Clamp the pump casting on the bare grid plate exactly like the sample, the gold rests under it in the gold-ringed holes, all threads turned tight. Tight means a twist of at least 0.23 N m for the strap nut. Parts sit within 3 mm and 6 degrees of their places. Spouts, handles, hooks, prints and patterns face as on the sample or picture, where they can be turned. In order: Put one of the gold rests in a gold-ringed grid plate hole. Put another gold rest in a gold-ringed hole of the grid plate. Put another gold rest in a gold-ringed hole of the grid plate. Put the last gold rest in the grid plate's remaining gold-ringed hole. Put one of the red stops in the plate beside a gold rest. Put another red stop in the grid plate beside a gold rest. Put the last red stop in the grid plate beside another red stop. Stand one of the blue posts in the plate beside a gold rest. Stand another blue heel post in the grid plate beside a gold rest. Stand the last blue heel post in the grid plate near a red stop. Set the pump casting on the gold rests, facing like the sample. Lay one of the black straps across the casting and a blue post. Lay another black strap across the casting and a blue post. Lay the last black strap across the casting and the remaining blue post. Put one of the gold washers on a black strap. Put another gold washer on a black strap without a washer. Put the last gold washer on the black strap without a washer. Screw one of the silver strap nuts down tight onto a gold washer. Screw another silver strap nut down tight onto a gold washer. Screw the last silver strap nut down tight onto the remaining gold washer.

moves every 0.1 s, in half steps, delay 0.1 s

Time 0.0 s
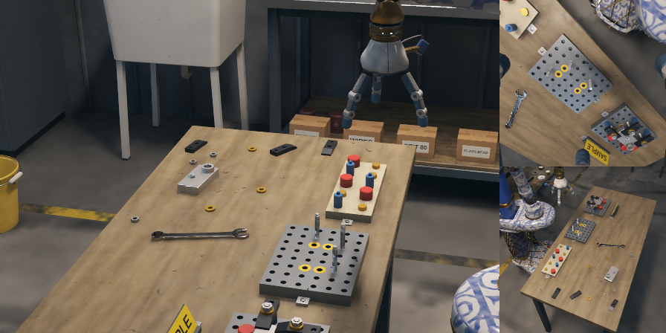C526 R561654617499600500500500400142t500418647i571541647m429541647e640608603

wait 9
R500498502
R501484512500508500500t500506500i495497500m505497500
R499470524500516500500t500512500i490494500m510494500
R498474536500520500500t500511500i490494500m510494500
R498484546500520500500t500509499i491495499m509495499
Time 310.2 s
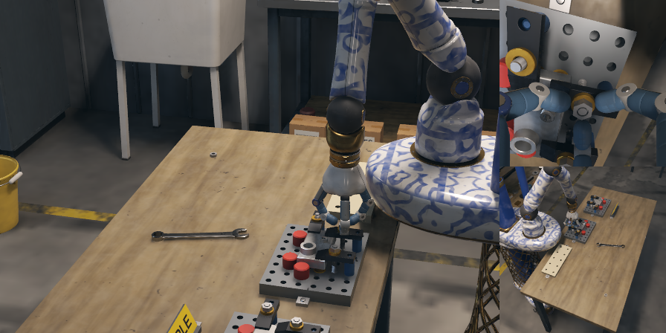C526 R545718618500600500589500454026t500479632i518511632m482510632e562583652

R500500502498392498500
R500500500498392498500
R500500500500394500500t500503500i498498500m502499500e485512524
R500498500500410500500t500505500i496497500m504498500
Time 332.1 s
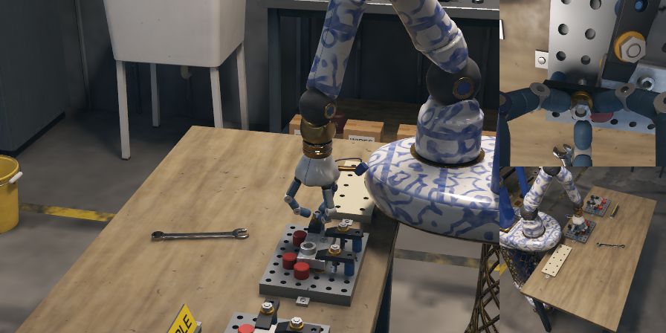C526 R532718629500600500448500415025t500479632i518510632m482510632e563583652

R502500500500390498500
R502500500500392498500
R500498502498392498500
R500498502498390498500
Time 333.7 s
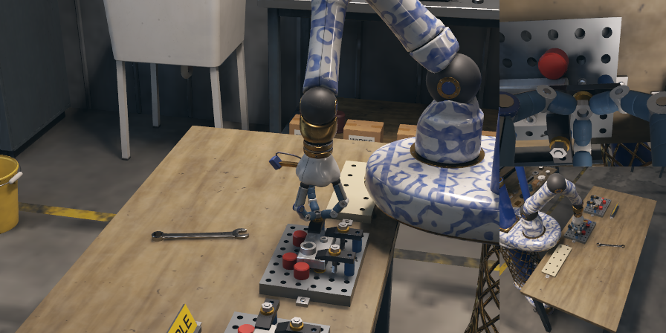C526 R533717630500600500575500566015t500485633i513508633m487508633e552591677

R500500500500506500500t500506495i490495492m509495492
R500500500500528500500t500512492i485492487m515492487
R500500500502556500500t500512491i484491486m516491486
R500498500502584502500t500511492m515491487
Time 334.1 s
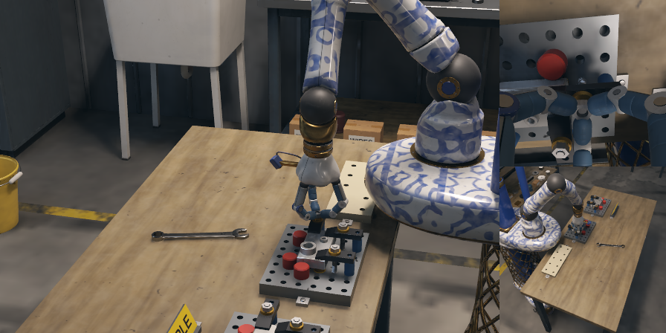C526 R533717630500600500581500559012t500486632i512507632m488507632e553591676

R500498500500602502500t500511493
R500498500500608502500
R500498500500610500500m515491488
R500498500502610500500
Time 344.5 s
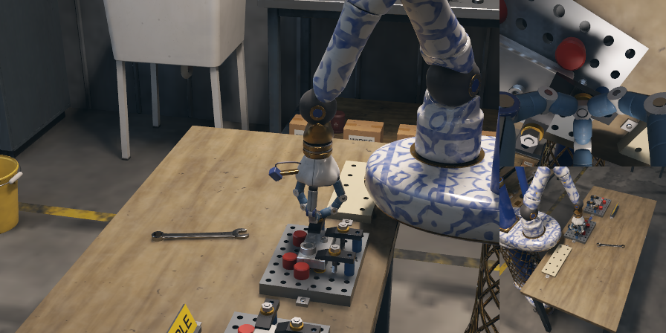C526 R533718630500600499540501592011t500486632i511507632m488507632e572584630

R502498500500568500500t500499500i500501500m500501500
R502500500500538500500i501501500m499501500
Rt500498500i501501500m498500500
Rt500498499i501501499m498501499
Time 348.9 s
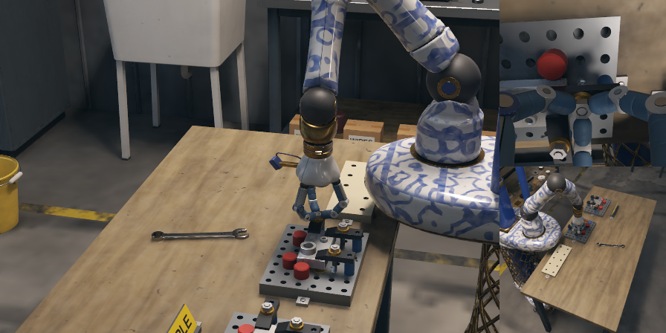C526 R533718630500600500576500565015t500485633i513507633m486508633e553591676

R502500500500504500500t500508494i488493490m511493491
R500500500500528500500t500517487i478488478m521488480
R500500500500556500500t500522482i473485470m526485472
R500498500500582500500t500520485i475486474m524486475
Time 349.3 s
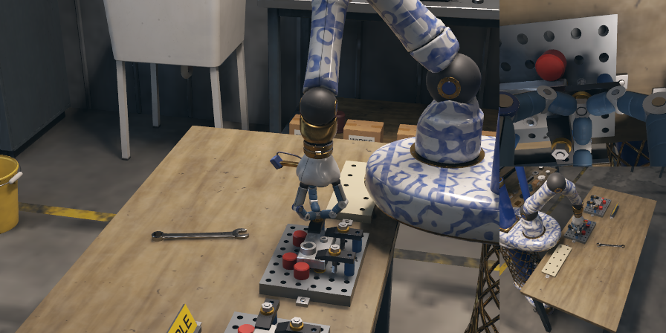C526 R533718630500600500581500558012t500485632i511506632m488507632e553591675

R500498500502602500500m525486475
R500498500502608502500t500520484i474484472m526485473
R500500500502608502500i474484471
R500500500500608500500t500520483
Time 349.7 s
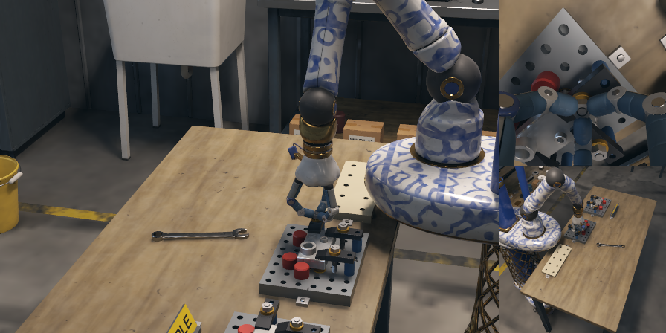C526 R533718630500600500600500491011t500486632i511507632m488507632e556587669

R500500500500610500500
R498500500502610502500
R498500500502608500500
R498500500502608500500
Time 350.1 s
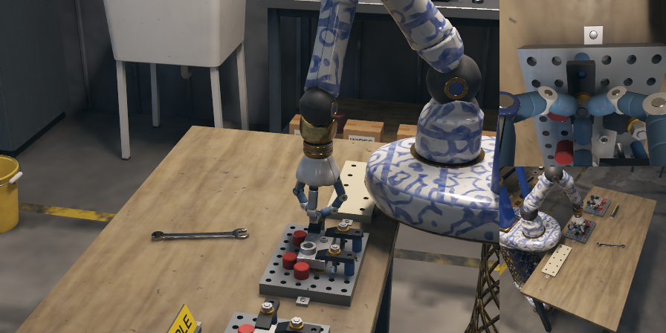C526 R533718630500600500560500420011t500486632i511507632m488507632e559585661

R498500500502608500500
R498500500502608502500
R498500500502608502500
R498500500500610500500
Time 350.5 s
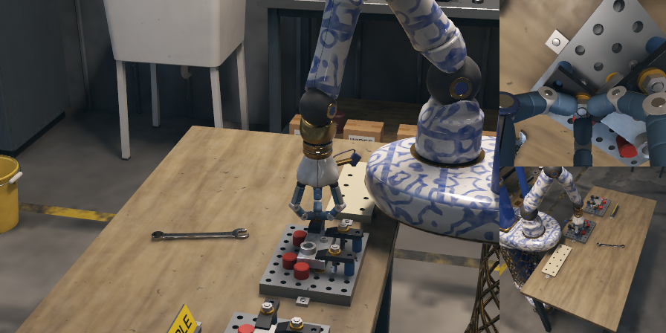C526 R533718630500600500481500402011t500486632i511507632m488507632e561583654

R500500500500610500500
R500500500502608500500
R500500500502608500500
R500500500502608502500
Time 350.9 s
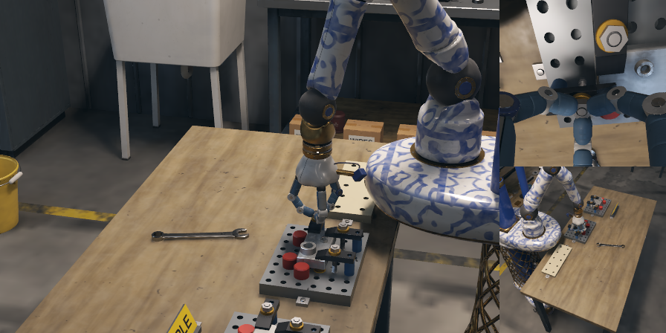C526 R533718630501600500414501449011t500486632i511507632m488507632e564583649

R500500500502608502500
R502500500500608500500
R502500500500608500500
R502500500502608500500
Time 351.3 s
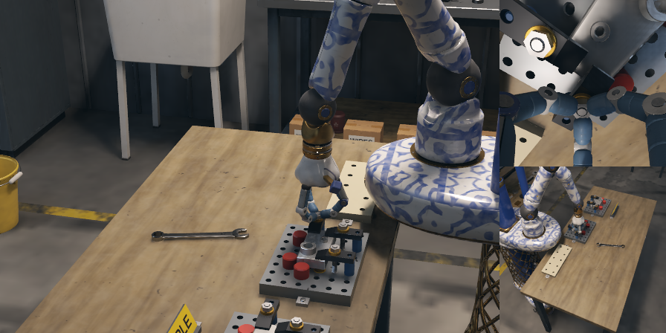C526 R532718630501600500404501529011t500486632i511507632m488507632e566583643

R502500500502610500500
R502500500502608500500
R502500500502608500500
R502500500502608500500
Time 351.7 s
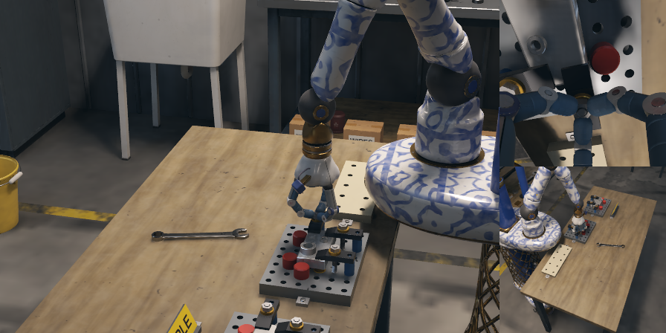C526 R532718630501600500457500590011t500486632i511507632m488507632e569583637

R502500500502608500500
R502500500502608500500
R502500500502608500500
R502500500502610500500
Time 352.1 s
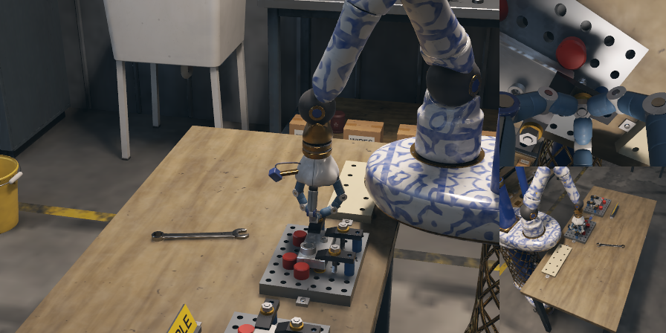C526 R532718630501600500537500593011t500486632i511507632m488507632e571584631

R502500500502606500500
R502500500502590500500
R502500500502570500500
R500500500500540500500
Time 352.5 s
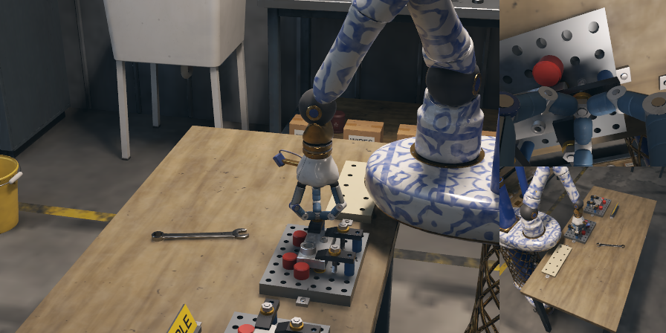C526 R533718630501600500591499540012t500486632i512506632m488507632e574586624

R500500502500514500500
hold
Rm524483472
Rt500516488i477487479m520486480
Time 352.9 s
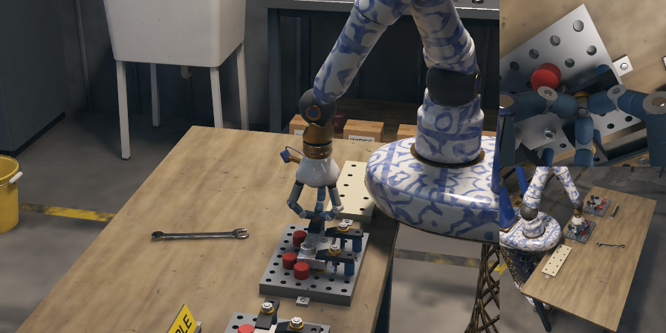C526 R533718630501600500597499524012t500486632i513506633m489508632e575587622

Rt500506496i491495494m508495494
Rt500499500i500500501m500501500
Rt500499500i501501500m499501500
Rt500498500i502501500m498501500
Rt500497500i502501500m498501500
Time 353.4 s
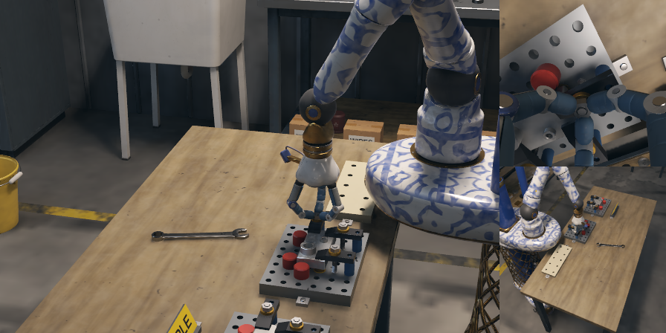C526 R533718630501600500597499524014t500484632i513506634m488509633e575587622

Rt500494500i506503500m495502500
Ri505503500m494502500
Rt500497500i503503499m496501500
hold
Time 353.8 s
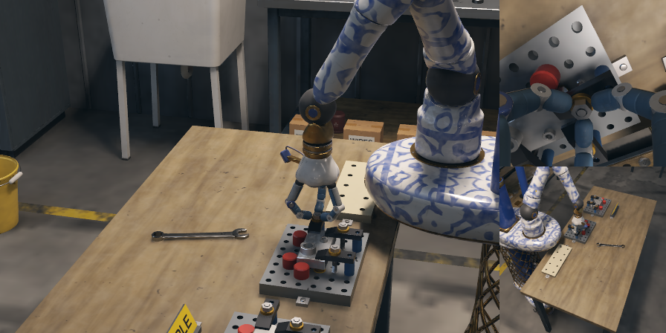C526 R533718630501600500597499523024t500479633i517509633m484510633e575587622

hold
Rt500501500
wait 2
R500492500t500494500i505503500m495503500
R500482500t500497500i502502500m497501500
R502474500t500492500i507504500m493504500
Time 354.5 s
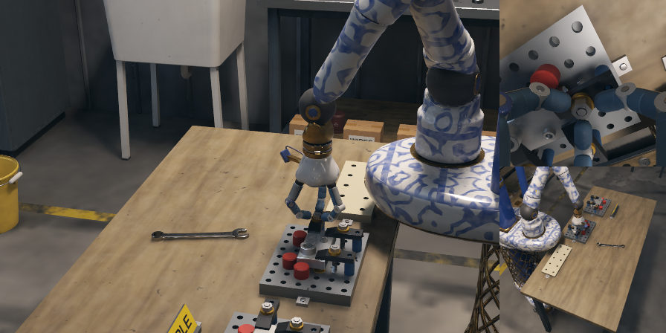C526 R533718630501600500597499523027t500478633i519511632m481511633e575586623

R502466500500496500500t500491502i509506503m490505503
R500452500500476500500t500488507i514508510m487508510
R500440500500454500500t500484513i516509513m485509513
R500434500500444500500t500482511i516509510m484509510
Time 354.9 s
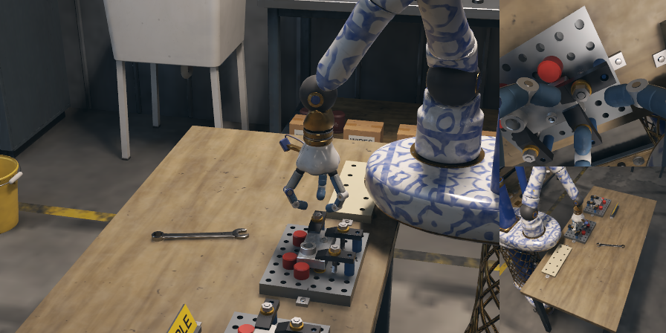C526 R533710630500600500595500531050t500467635i529517636m471517636e581582626

R498434500500444500500t500485507i512507506m488507505
R498434500500444498500t500492502i507504502
R500436500500444498500
R500436502500444500500t500498499
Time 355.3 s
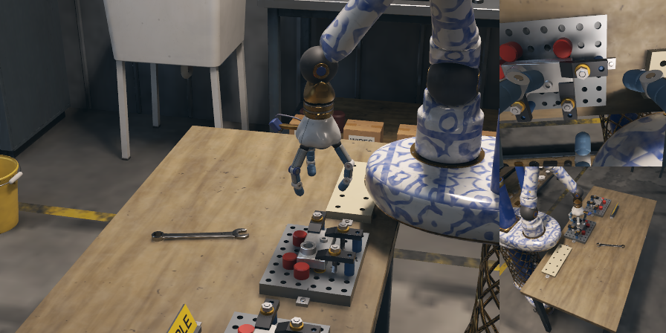C526 R533695630500600500573500568087t500449647i545526647m455526647e590575638

R500440502500448500500
R500462500502468498500t500499500
hold
R498500498500498500500
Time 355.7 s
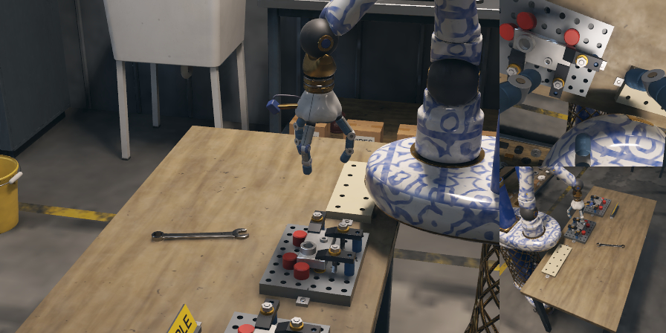C526 R533683630500600500545500589090t500447646i546527647m454527647e595572650

hold
hold
hold
hold
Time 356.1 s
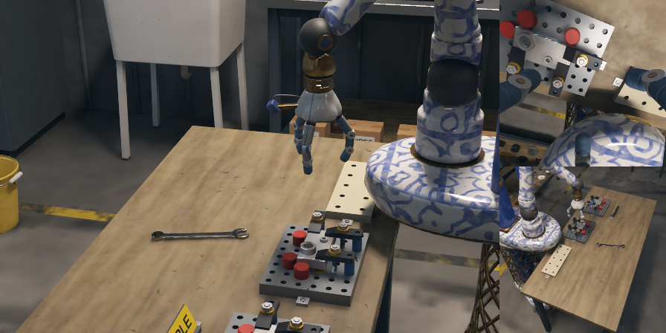C526 R533683630500600500544500590090t500447646i546527647m454527647e595572650

hold
hold
hold
hold
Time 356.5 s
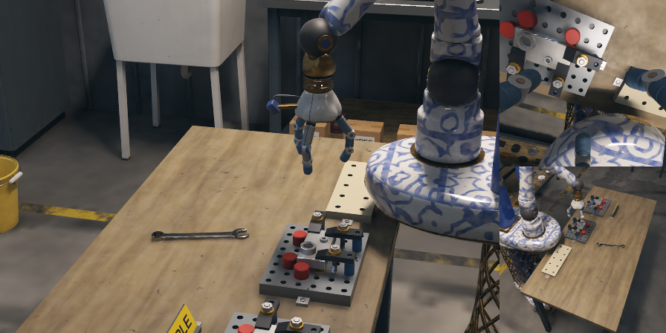C526 R533683630500600500544500590090t500447646i546527647m454527647e595572650

hold
hold
hold
hold
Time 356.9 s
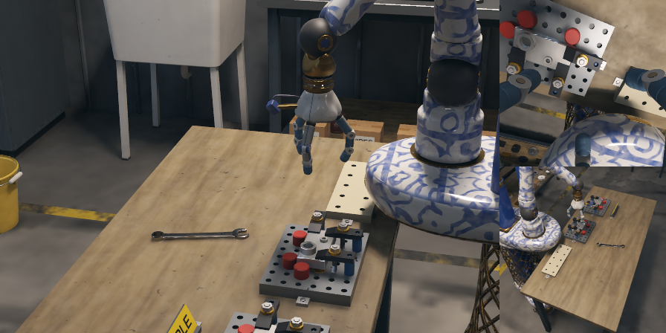C526 R533683630500600500544500590090t500447646i546527647m454527647e595572650

done
